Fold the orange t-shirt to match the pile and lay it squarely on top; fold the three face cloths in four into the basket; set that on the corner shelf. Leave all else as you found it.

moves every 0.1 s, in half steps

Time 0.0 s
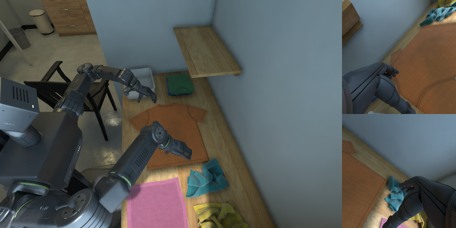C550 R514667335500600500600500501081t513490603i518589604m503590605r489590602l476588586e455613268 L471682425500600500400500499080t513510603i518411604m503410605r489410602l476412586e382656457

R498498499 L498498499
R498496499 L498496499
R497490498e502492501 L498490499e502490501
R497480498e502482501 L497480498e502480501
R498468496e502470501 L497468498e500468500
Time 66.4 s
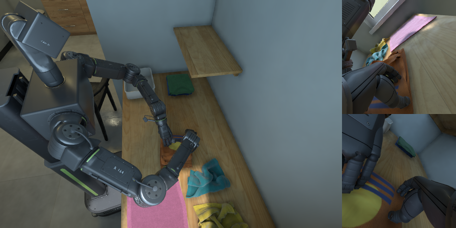C550 R530707374500600500518500598045t512510604i518568605m504568605r489568602l477570592e488647290 L497707372501600499458501591044t512489604i518432605m503433605r490432602l477431592e447654455

R498506496r500495500l500495500 L501506496l500506500
R497506493i500495500m500495500r500495500l500495500 L501506496t500495500i500505500m500504500r500505500l500506500
R497506493t500505500i500495500m500495500r500495500l500495500 L501506496i500505500m500504500r500505500l500506500
R496506492i500495500r500495500l500495500 L501506496t500496500i500505500m500504500r500505500l500505500
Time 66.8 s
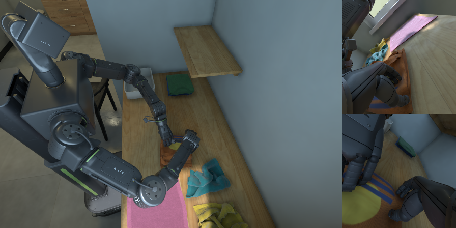C550 R530707373500600500518500598036t512514604i518563606m504562605r489562602l477563592e488647290 L497707371501600499458501591036t512486605i518437605m503438605r490438602l477439592e447654454

Rt500504500i500494500m500496500r500495500l500495500 L502506494t501495500i500505500m500504500r500505500l500505500
R497506493t500504500i500494499m500496500r500495500l500495500 L502506494i500505500m500504500r500505500l500505500
R497506493t501504500i500493499m500496500r500495500l500495500 L502506494t501494500i500505500m500504501r500505500l500505500
R496506492t501505500i500494500m500496501r500495500l500495500 L502506494t500494500i500505500m500504501r500505500l500505500
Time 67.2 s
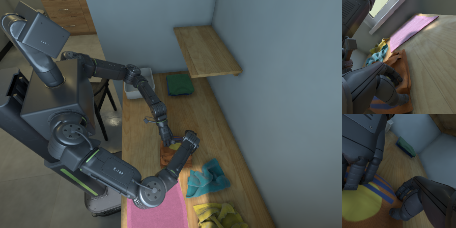C550 R530707372500600500518500598028t512517604i518558605m504558605r489555602l477556592e487647289 L498707370501600499458501591029t512483605i517442605m504442605r490444602l477446592e448654452

R496506492m500496501r500495500l500495500 L501506496502500501500t500494500i500505500m500504500r500505500l500505500
R496506492t500505500i500495500m500496500r500495500l500495500 L501506496t500493500i500505500m500505500r500505500l500505500
R497508493t501505500i500493499m500495500r500495500l500495500 L501506496t501493500i500505500m500505500r500505500l500505500
R497508493t501505500i500492499m500495500r500494500l500495500 L502506494t501492499i500506500m500505500r500505500l500505500
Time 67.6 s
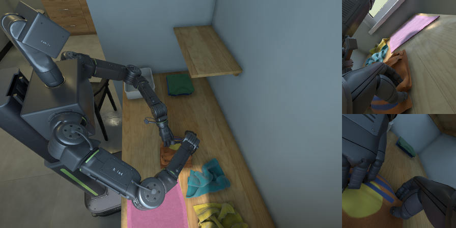C550 R529707371500600501518499598021t512520604i518554606m504554605r489549602l477550592e487647288 L498707369500600500458500591019t512478605i517446606m504448605r490450602l477452592e448654451

R499508492t501506500m500495500r500494500l500495500 L502506494t500491499i500506500m500505500r500505500l500505500
R497508490t500506500i500493499m500495500r500494500l500495500 L502506494t500492499i500507499m500505500r500505500l500505500
R497508490t500507500i500498499m500495500r500494499l500495500 L502506494t500493499i500507499m500505500r500505500l500505500
R496508492t500505500m500494500r501494499l500495500 L502506494i500507500m500505500r500506500
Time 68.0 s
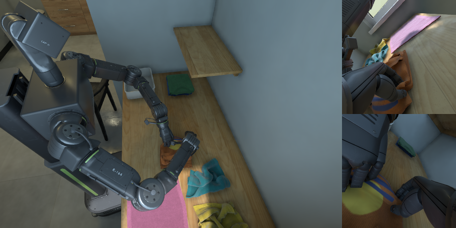C550 R529707370500600501518499598014t513523605i518551606m504549606r489543603l476544592e487647287 L499707368500600500458500591009t512474605i518452606m503453605r490455603l477458592e449654450

R496508492t500502499m500494499 Lt501498500i500506500m500505500r500506500
Rt500510498i499495499m500497499r501501500l501501500 Lt501497499i500507498m500506499
Rt502523492i499488496m500495497l501503500 Li500507498m500506500
Rt504534484i499482493m500491495 Lt501493498i500503499m500502499r500502499
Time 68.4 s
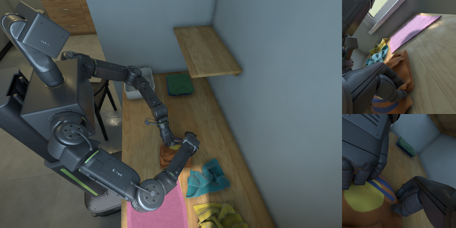C550 R529707369500600501518499598009t513527605i517549605m504548606r490542603l477543592e486647287 L499707367500600500458500591007t512477605i518457606m503458606r489460603l477460592e449654449

Rt504535482i499482492m500490495 Lt502480494i499509496m500503497
Lt504467487i498515493m501506495
Ri498481492m501489495 Lt506459480i498519490m501509495
Rr500498499l500499500
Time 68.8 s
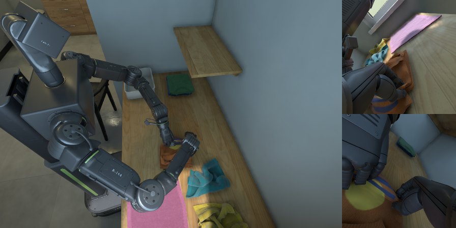C550 R529707369500600501518499598005t513531604i518549605m503548606r490544603l477544592e486647286 L499707367500600500458500591003t512473605i518457606m504457605r489460603l477460592e449654449

Rt504532482
Rt504531483i502480491m501488495r500497499 Lm500511495
Li498521489
hold
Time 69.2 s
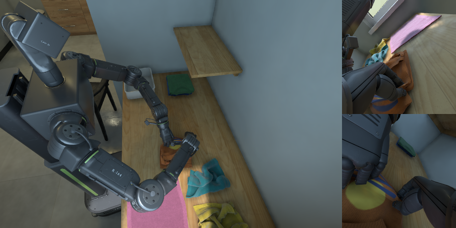C550 R529707369500600501518499598004t514532603i516549606m502548606r489543603l477543592e486647286 L499707367500600500458500591003t512473605i517457606m507457606r489460603l477460592e449654449

Rt504531483i501479491m502488494l500499500
hold
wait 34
R497502498501500498500e502494497 L498502499
R498494496504502498500 L497496498
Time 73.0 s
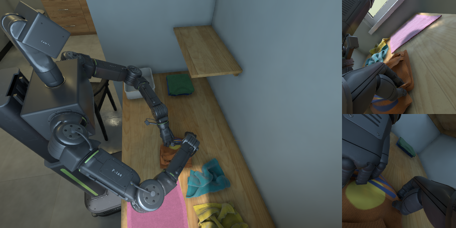C550 R529707369500600501518499598004t514532603i515549606m503547606r489542603l477542592e486646286 L500707367500600500458500591003t512473605i518458606m507457606r489460603l477460592e449654449

R499484492508504499500 L498490496500500500500
R500474490511504498500t503531483 L499482494501500498500
R499462487514504498500i501478490 L497474493
R499454484517506497500m501487494 L499466492501500496500
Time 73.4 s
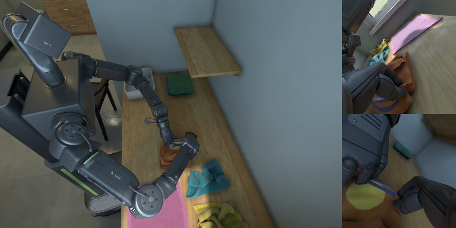C550 R530702367502600508520492598003t515534603i517550606m503548606r489542603l477542592e485645282 L500704366501600501458500591002t513472605i518457606m507457606r489460603l477460592e450653449

R500448483521508495500r500498500 L499460492501500496500
R501446481523508495500l500499500 L500458490501500496500
R502446480526508494500i499477490r500498499 L501454488502500497500
R504446478527510493500t502531483r500498499 L502452487502500494500
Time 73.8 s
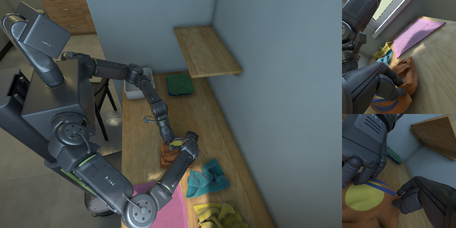C550 R530693364506597522524477594002t516534603i517551607m501547606r489541603l477541592e481642275 L500697364504600502458500591002t513472605i518457606m507457606r489460603l477460592e452650449

R505448476526510491500 L503450485503500492500
R506450475527510490500i499476489m503487494 L503450485503500490500
R509452474527510490500t502530482i499475489r501498500l500499500 L506450485501498488500
R510456473529510491500 L507452483501498488500
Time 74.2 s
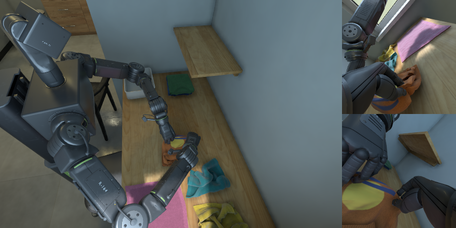C550 R532684360513592537528461588002t516535603i517551607m501547607r489541603l477541592e476640268 L502688361510599503457502590002t512472605i518457606m507457606r489460603l477460592e454647448

R509458474527510493500 L508452481501498488500
R510458475527510493500t502531482m504486493r500498499 L511452481502500487500e518474488
R511458478527510490500 L512452484500500486500
R511460481527510490500r500498499 L513452485500498486500
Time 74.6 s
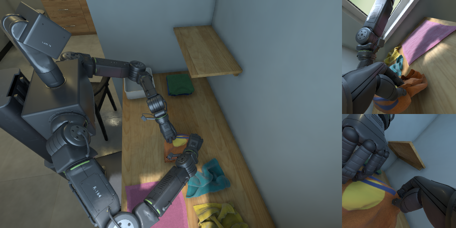C550 R534677356520584550530446578001t517536603i517551607m506547608r489539603l477540592e470641263 L504680358517598504457504590002t512472605i518457606m507457606r489460603l477460592e457643446

R512460484527510490500t501530482 L511452488501498488500
R511460488527510490500 L513452492501498488500
R513460489525512489500 L511452498502498487500
R513460492524512487500 L512452501502498484500
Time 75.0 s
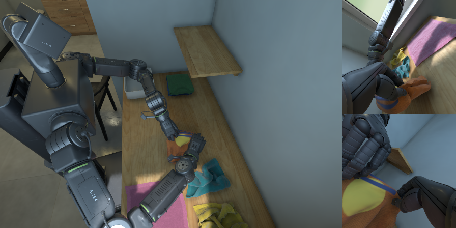C550 R537669354529574561531432567001t517536603i517551607m506548608r489539602l477540592e465645261 L507671357525597505456507590002t512472605i518457606m507457606r489460603l477460592e459639445

R513460492525512486500 L513452502502496484500
R513460495525512486500 L515454503502496484500
R516462494524514487500e480546518 L517456504502496484500
R517464497523512489500e484544523 L517458504502496484500
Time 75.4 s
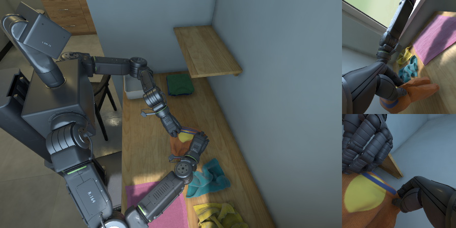C550 R540662353539562568530421554001t517536603i517551607m506548608r489539602l477540592e461653263 L511663357534594506455510589002t512472605i518458606m507456606r489459603l477460592e460636445

R516468499521512488500 L518460506500496486500
R513472499518510488500 L517464504501496488500
R512476501516508492500 L514472505501496488500
R509480501513506492500 L510476503501498491500
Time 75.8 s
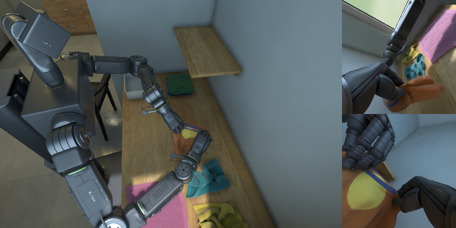C550 R544657353546551572527414544001t517536603i517551607m506548608r489539602l477540592e458660267 L514658358540591508454513588002t512472605i518458606m507456606r489459603l477460592e461633445

R506484502511506495500 L508480503500498493500m497512493
R504488501508506496500 L505484503502498494500
R502492501 L502490504t506463480i497521489
hold
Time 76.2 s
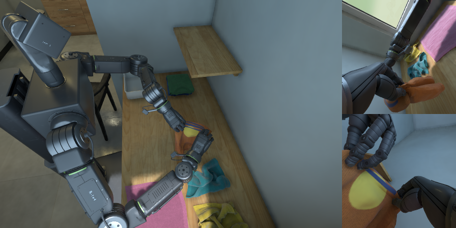C550 R545656353549547573527412539001t517536603i517551607m506548608r489539602l477540592e458663270 L515655358543590509454514588001t511471605i518457606m501457606r489460603l477460592e462631444

R499498502501500498500 Lt506462480
hold
hold
hold
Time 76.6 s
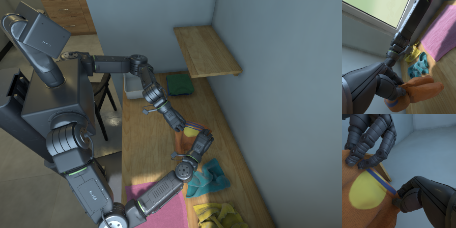C550 R545656353549547573526412539001t517536603i517551607m506548608r489539602l477540592e458664270 L516655358543590509454514588001t511471605i518457606m501457606r489460603l477460592e462631444

Lm503512494
hold
hold
Lm502513493
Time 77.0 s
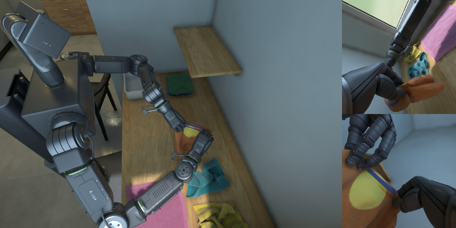C550 R545656353549547573526412539001t517536603i517551607m506548608r489539602l477540592e458664270 L516655358543590509454514588001t511471605i518457606m503456607r489460603l477460592e462631444

hold
hold
L497498500i497522488
hold
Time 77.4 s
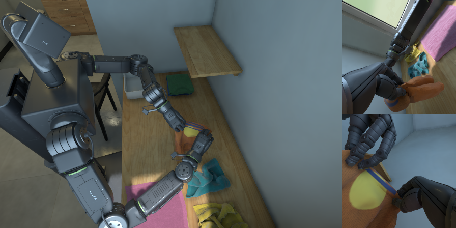C550 R545656353549547573526412539001t517536603i517551607m506548608r489539602l477540592e458664270 L516655358543590509454514588001t511471605i518457606m501457606r489460603l477460592e462631444

B501501503
B504503513
B508506527
R498498506 B512509542
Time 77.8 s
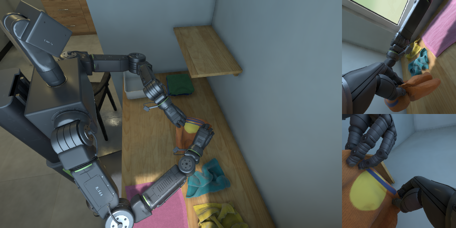C550 R547656363545547576524412540001t517536603i517551607m506548608r489539602l477540592e462664275 L517655367543590512449513585001t511471605i518457606m501457606r489460603l477460592e460631449

B515512554
B517515563
B519517569
B520518572
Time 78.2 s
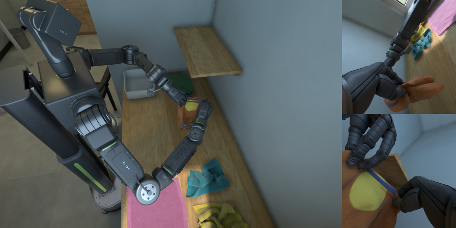C550 R549656402530547583516412544001t518536603i517551607m506548608r489539602l477540592e482664297 L519655400540590519434514574001t511471605i518457606m501457606r489460603l477460592e447631468

B520517573
B519517571
B517515565
B515513557
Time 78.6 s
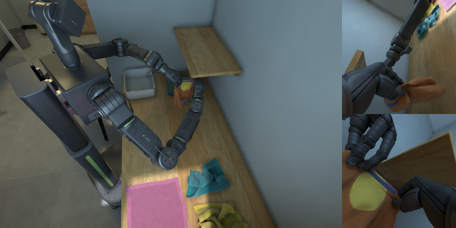C550 R542656443512547587507412546001t518536603i517551607m506547608r489539602l477540592e499664327 L514655435535590527420514558001t511471605i518457606m501457606r489460603l477460592e429631487

B513511546
B509508533
B505504518
hold
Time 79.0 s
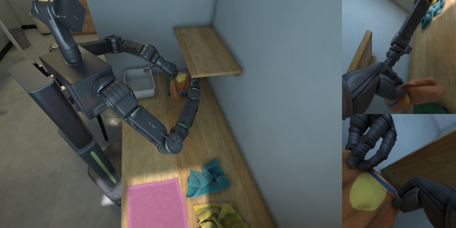C550 R537655460505547588503412547000t518536603i517551607m506547608r489539602l477540592e504664343 L509655449533590530415514551001t511471605i518457606m501457606r489460603l477460592e419631495

hold
hold
hold
hold
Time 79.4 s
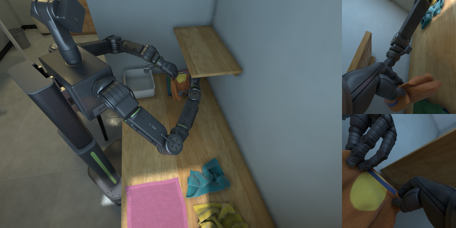C550 R537655459505547588503412547000t518536603i517551607m506547608r489539602l477540592e505664343 L510655448533590530415514552001t511471605i518457606m501457606r489460603l477460592e419631495

hold
hold
hold
hold
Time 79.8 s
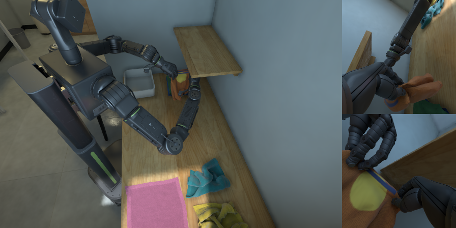C550 R537655459505547588503412547000t518536603i517551607m506547608r489539602l477540592e505664343 L509655448533590530415514552001t511471605i518457606m501457606r489460603l477460592e419631495

hold
hold
hold
hold
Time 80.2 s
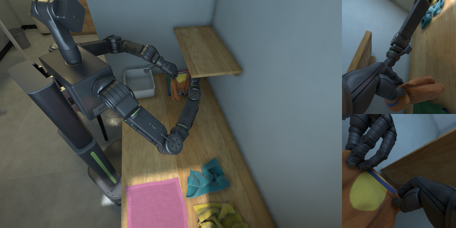C550 R537655459505547588503412547000t518536603i517551607m506547608r489539602l477540592e505664343 L509655448533590530415514552001t511471605i518457606m501457606r489460603l477460592e419631495

hold
hold
hold
hold
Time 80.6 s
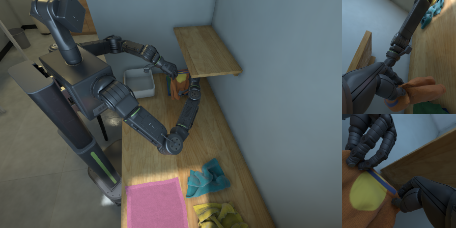C550 R537655459505547588503412547000t518536603i517551607m506547608r489539602l477540592e505664343 L509655448533590530415514552001t511471605i518457606m501457606r489460603l477460592e419631495

Le501524491
Le502552480
Le503574468
Le506580457
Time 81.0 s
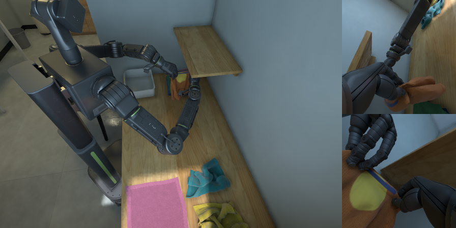C550 R537656459505547588503412547000t518536603i517551607m506547608r489539602l477540592e505664343 L509655448533590529415514552001t511471605i518457606m501457606r489460603l477460592e419638492

Le504568461
hold
hold
hold
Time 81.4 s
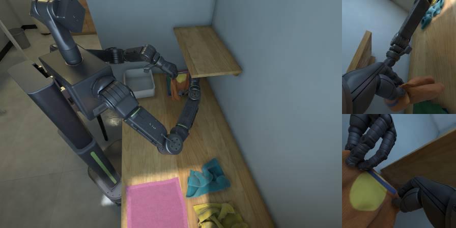C550 R537655459505547588503412547000t518536603i517551607m506547608r489539602l477540592e505664343 L509655448532590530415514552001t511471605i518457606m501457606r489460603l477460592e419647487

L497498500
hold
hold
hold
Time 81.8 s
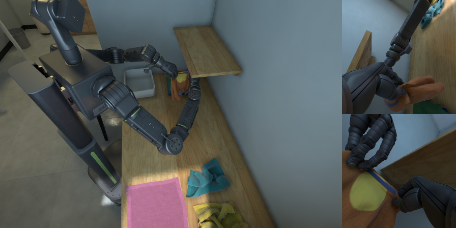C550 R537655459505547588503412547000t518536603i517551607m506547608r489539602l477540592e505664343 L510655448533590530415514552001t511471605i518457606m501457606r489460603l477460592e419647487

R500500500 L499500502
R505502503500502500500 L503500507500502500500e499488509
R509504504 L506502509e498482513
R513504507497504500500 L508504513501504498500e497480515
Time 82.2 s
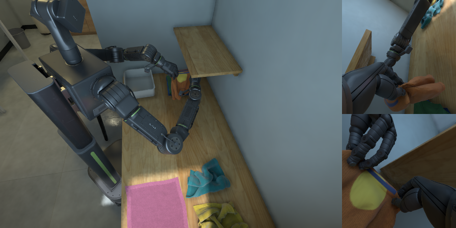C550 R539656459506547588503412547000t518536603i517551607m506547608r489539602l477540592e505664344 L511656450533590529416513552001t511471605i518457606m501457606r489460603l477460592e419645488

R516506509497504500500 L510508517e497486510
R519508511496506499500 L512506521501504498500
R521512512 L514510522501506498500
R518512513496506499500 L513512524501506498500
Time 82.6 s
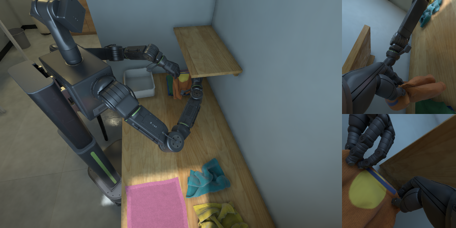C550 R543658461508549587505413549000t518536603i517551607m506547608r489539602l477540592e506664346 L513657453534589529418514555001t511471605i518457606m501457606r489460603l477460592e419643490

R511516515496506499500 L510514527501506498500
R504518518494506501500 L505516528501506498500
R498520523493504500500 L499518532500506500500
R496522526490504500500 L494522533500506503500
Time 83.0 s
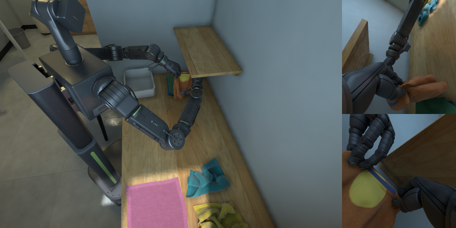C550 R544662465510552585506414551000t518536603i517551607m506547608r489539602l477540592e507664349 L515661458536589528420513558001t511471605i518457606m501457606r489460603l477460592e417644491

R492522531489502502500 L493524534499504504500
R491524533487500501500 L490526535501504506500
R490524535487500501500 L490526535
R490524537487500501500 L490528535501504506500
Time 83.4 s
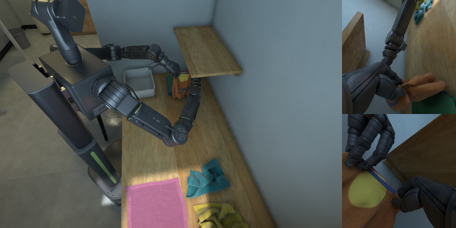C550 R543667471510558581507419558000t518536603i517551607m506547608r489539602l477540592e510661353 L514665464534590528421511560001t511471605i518457606m501457606r489460603l477460592e414645493

R492524536489500502500 L490528535
R492524536489500502500 L492528536501504506500
R491524533487500501500 L491528533501502506500
R492524531487500501500 L492528531501502506500
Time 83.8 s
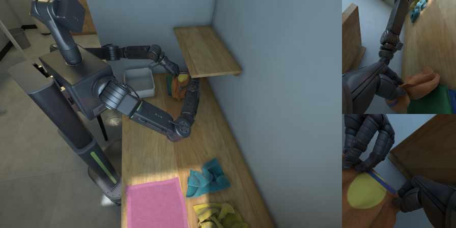C550 R542672477510564576508423563000t518536603i517551607m506547608r489539602l477540592e514658358 L513671470531591527422508562001t511471605i518457606m501457606r489460603l477460592e412645494

R493526530487498501500 L492528531501502506500
R491526530489498502500 L491528533500502507500
R491526530487498501500 L491528533500502507500
R491524530488500499500 L491528530499502504500
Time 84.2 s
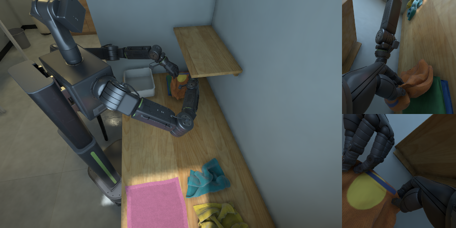C550 R541677483508569572508428569000t518536603i517551607m506547608r489539602l477540592e517654363 L512676476527592527422505563001t511471605i518457606m501457606r489460603l477460592e411646495

R495516521493500500500 L493518520500502503500
hold
hold
hold
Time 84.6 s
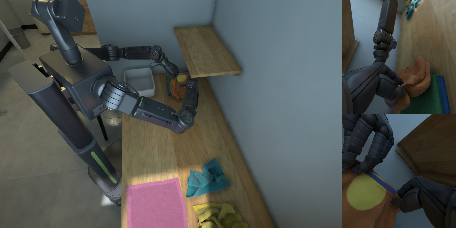C550 R541679484508571570508429570000t518536603i517551607m506547608r489539602l477540592e518653366 L511678478527593527423504563001t511471605i518457606m501457606r489460603l477460592e410646495

hold
hold
hold
R494498501
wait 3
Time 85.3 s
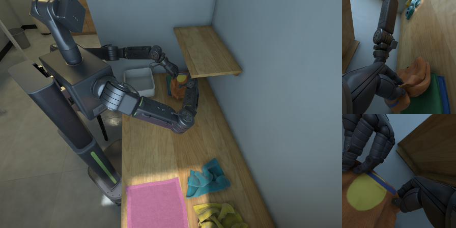C550 R540679485508571570508429570000t518536603i517551607m506547608r489539602l477540592e518653366 L511678478527593527423504563001t511471605i518457606m501457606r489460603l477460592e410646495

R498498503497500500500 L497500505
R496498509 L496500509499500502500
R496498517 L493500517499502502500
R494500523497500500500 L491500523500502503500
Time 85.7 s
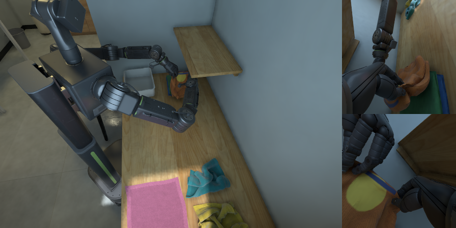C550 R540679487508571569508430571000t518536603i517551607m506547608r489539602l477540592e519651368 L511678480526593526423504564001t511471605i518457606m501457606r489460603l477460592e410646495

R492502529 L489502529500502503500
R490502535496500499500 L490506535499502504500
R490506537494500501500 L489508539499502504500
R490508537494498501500 L489510539501504506500
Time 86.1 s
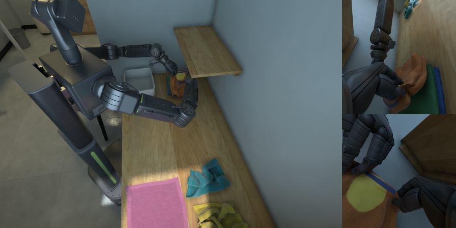C550 R539680492508573568508432572000t518536603i517551607m506547608r489539602l477540592e520649374 L510679485524593526424502565001t511471605i518457606m501457606r489460603l477460592e409645496

R492512536493498500500 L489512536501504506500
R490514535493498500500 L490514535501504506500
R491516533490500500500 L491518533503504507500
R492522531490500500500 L491522533503504507500
